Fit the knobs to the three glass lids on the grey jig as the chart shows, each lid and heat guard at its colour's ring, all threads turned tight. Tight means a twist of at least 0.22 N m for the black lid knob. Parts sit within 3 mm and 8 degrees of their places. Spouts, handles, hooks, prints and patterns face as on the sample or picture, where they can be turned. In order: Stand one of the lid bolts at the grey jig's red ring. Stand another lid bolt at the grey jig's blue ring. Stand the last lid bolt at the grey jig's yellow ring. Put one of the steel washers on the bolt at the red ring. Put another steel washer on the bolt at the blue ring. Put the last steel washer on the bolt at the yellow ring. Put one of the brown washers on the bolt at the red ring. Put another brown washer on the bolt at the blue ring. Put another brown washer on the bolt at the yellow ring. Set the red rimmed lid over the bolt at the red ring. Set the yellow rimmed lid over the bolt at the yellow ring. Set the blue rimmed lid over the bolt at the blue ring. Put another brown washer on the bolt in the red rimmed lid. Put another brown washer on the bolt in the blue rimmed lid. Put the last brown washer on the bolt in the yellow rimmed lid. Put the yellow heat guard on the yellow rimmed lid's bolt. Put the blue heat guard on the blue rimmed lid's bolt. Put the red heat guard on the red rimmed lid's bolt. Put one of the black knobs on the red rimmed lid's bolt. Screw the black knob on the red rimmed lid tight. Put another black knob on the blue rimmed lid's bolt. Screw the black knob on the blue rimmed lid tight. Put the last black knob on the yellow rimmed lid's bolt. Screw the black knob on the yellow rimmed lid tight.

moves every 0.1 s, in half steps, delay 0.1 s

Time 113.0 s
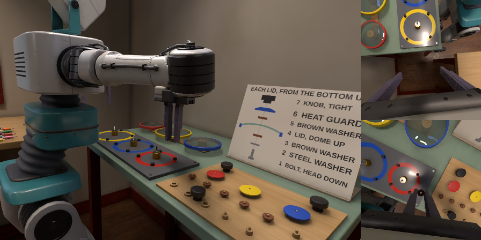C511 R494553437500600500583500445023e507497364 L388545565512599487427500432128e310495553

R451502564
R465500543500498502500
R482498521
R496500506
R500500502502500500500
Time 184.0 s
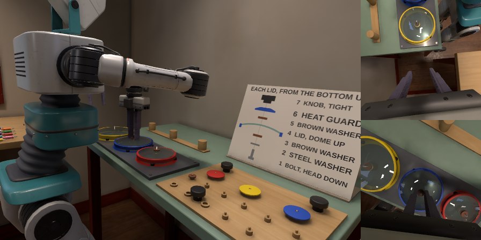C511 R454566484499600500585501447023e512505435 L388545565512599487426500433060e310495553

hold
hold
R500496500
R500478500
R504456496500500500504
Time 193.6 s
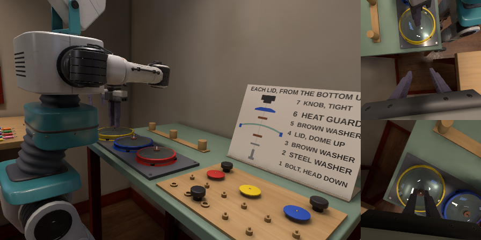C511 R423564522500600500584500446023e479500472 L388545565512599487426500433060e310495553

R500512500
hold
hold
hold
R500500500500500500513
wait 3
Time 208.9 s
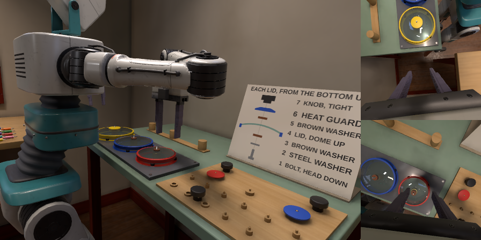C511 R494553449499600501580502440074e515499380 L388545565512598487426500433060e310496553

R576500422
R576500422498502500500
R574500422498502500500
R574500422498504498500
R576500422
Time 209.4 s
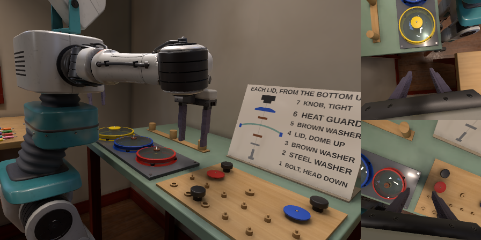C511 R514553428499600500578501438074e502496356 L388545565512598487426500433060e310495553

R576500422500502498500
R576500424500502500500e470498470
R574500422498502500500e478502478
R574500422498502498500e485502483
R576500422498504498500
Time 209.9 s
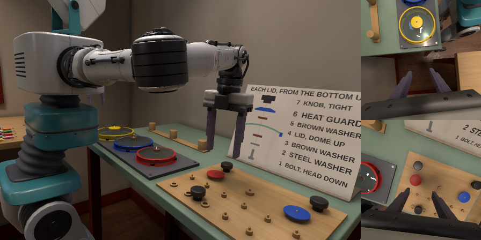C511 R537553404499600501577501436074e491495345 L388545565512599487426500433060e310495553

R576500422
R574500422500502498500
R576500424500502498500
R576500424498502498500
R576504426498502498500
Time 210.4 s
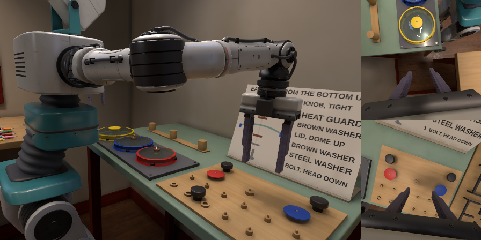C511 R558553382499600501575502434074e493495347 L388545565512598487426500433060e310495553

R574508426498504498500
R559524442
R535550469
R515556489
R504538500
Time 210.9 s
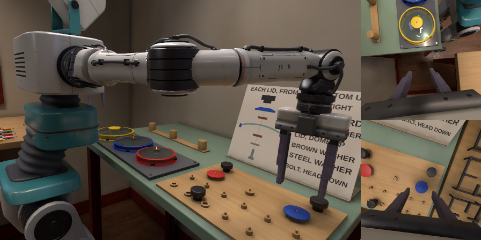C511 R570560369499600501574501433074e498496351 L388545565512598487426500433060e310495553

R502518502
R500506502
hold
R500500500
hold
R500508500
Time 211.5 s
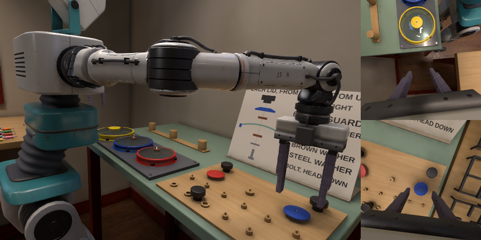C511 R570564370500600500574500433074e498497351 L388545565512599487426500433060e310495553

R500520502
R500532502
R502538500
R500534500
R500526500
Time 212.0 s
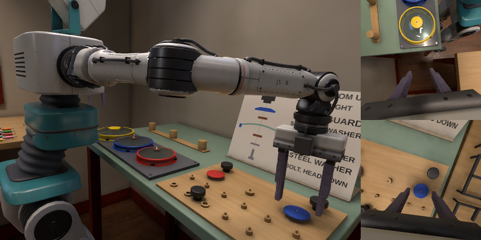C511 R571571370500600500574500433074e498497352 L388545565512599487426500433060e310495553

R500514500
hold
R500500500
R500500500500500500477
hold
hold
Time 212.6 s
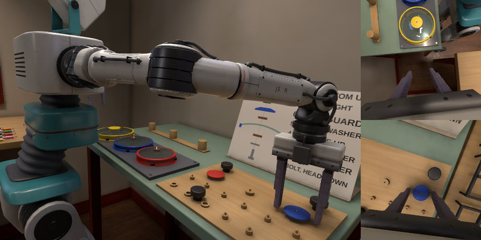C511 R570574370500600500574500433074e498498352 L388545565512599487426500433060e310495553

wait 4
R500500500500500500495
hold
hold
R500488500
R500470500
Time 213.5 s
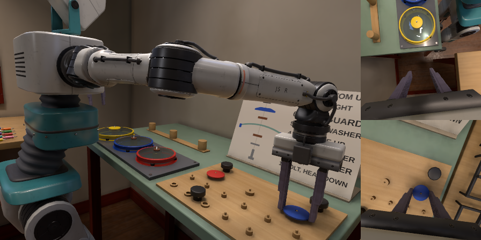C511 R570573370500600500574500433054e498498352 L388545565512599487426500433060e310495553

R500440500
R498420502
R483416519
R463426539500498502500
R445454558
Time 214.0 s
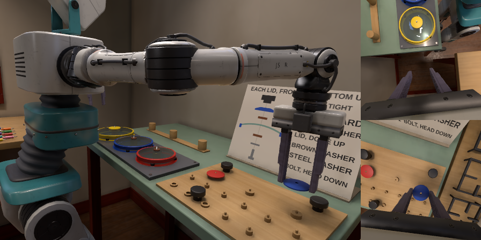C511 R568556373500600500574500433054e497496351 L388545565512599487426500433060e310495553

R432484571500498502500
R426500576502496502500
R424504578502496502500
R426504580502496502500e493502491
R426502580e500506498
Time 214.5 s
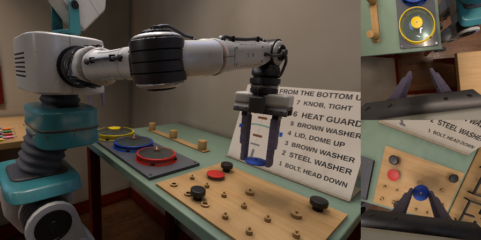C511 R549552392500600499576499435054e492494346 L388545565512599487426500433060e310495553

R426502580502496502500e506504502
R426502578e511504509
R426504578502496502500
R426504580
R428502581500498502500
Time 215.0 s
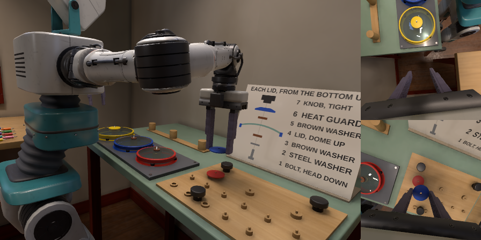C511 R527552416500600500578500438054e495495349 L388545565512599487426500433060e310495553

R428502579500496502500
R426502576
R426500576502496500500
R428500579e547504564
R428502579502496502500e546504574
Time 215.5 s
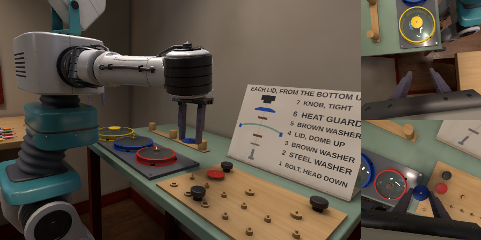C511 R509552435501600500580499440054e504498359 L388545565512599487426500433060e310495553

R428502579e545506590
R426502576500498502500e543508598
R426500576500496502500e536502607
R428500579502496500500
R428502579502498500500
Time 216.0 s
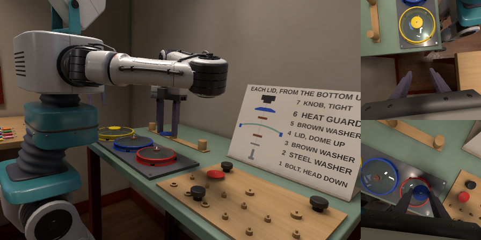C511 R489553456500600499582500443054e516499385 L388545565512599487426500433060e310495553

R428502577502498502500
R428500579502496502500
R426500578502496500500
R428502577502496500500
R430502573
